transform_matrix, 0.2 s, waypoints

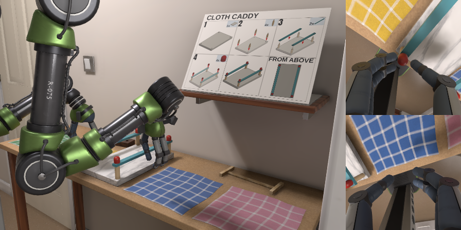R 328 -249 147, 12 6 -99, -28 -95 -9, 34, tips 0 -26 146, 12 25 147, -12 25 147. L 351 112 117, 0 1 -100, 52 -86 0, 25, tips 0 22 145, 12 -20 147, -12 -20 147. Base. Camera -332 -792 501, 79 56 -24, 58 -81 1
right matrix: 0.952 -0.284 0.117 0.328 -0.292 -0.954 0.060 -0.249 0.094 -0.091 -0.991 0.147; gripper: 0.034; thumb: 0.000 -0.026 0.146; index: 0.012 0.025 0.147; middle: -0.012 0.025 0.147
left matrix: 0.856 0.517 0.004 0.351 0.517 -0.856 0.005 0.112 0.006 -0.002 -1.000 0.117; gripper: 0.025; thumb: 0.000 0.022 0.145; index: 0.012 -0.020 0.147; middle: -0.012 -0.020 0.147
base: 0.000 0.000 0.000

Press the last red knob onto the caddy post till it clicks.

right matrix: 0.951 -0.286 0.113 0.328 -0.294 -0.954 0.063 -0.250 0.090 -0.093 -0.992 0.146; gripper: 0.035
left matrix: 0.856 0.517 0.005 0.351 0.517 -0.856 0.005 0.112 0.007 -0.002 -1.000 0.101; middle: -0.012 -0.021 0.146
base: 0.000 0.000 0.001
